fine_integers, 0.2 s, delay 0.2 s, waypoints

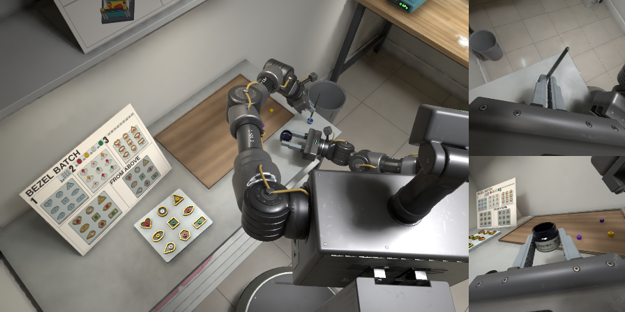R 540 139 88, 26 97 0, 97 -26 0, 42. L 677 40 100, 11 -63 -77, -98 -17 0, 5. Base. Camera -264 350 1267, 52 -2 -86, 4 -100 4
53992,13923,8800,-14002,-10738,-13997,4182,67652,4020,10010,19921,-16704,7210,535,0,0,0

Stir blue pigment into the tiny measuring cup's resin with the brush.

53979,13938,8863,-14118,-10793,-13923,3274,68332,3733,10064,19904,-16700,7210,0,3,3,3
